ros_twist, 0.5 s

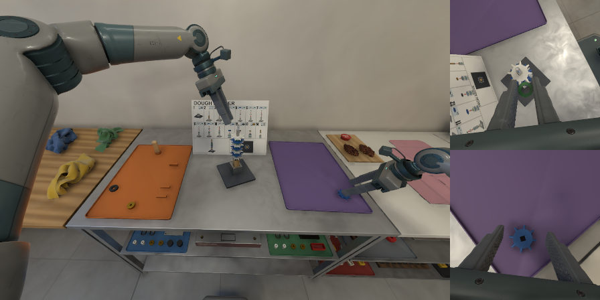R 544 -512 59, 31 29 -91, 67 -74 0, 74. L 658 1 309, -11 -41 -91, -97 25 0, 25. Base. Head 1 40. Camera 141 -1 589, 77 2 -64, 2 -100 0

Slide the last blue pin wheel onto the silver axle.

right_twist: {linear: {x: 0.000, y: 0.000, z: 0.000}, angular: {x: 0.00, y: 0.00, z: 0.00}}
right_gripper: {position: 0.074}
left_twist: {linear: {x: 0.001, y: -0.049, z: -0.002}, angular: {x: 0.00, y: 0.00, z: 0.00}}
left_gripper: {position: 0.021}
cmd_vel: {linear: {x: 0.000, y: 0.000}, angular: {z: 0.000}}
head: {pan: 0.00, tilt: 0.00}
